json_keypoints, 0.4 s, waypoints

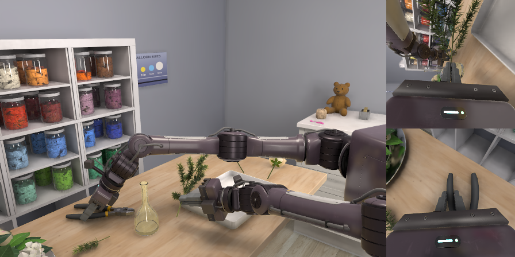R 774 -520 16, 59 -24 -77, -37 -93 0, 18. L 511 -354 84, 62 -75 -23, -25 9 -96, 2. Camera 812 386 532, -40 -88 -28, -91 42 -2
{"right": {"points": [703.0, -492.0, 108.1, 781.0, -502.8, 15.6, 767.0, -538.0, 15.6]}, "left": {"points": [436.4, -263.4, 112.3, 507.9, -352.6, 74.1, 513.2, -354.6, 94.9]}}

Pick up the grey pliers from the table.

{"right": {"points": [657.3, -492.5, 123.5, 712.1, -498.2, 15.3, 696.1, -531.0, 15.1]}, "left": {"points": [435.2, -264.0, 112.6, 506.8, -353.3, 75.3, 511.8, -355.2, 94.6]}}
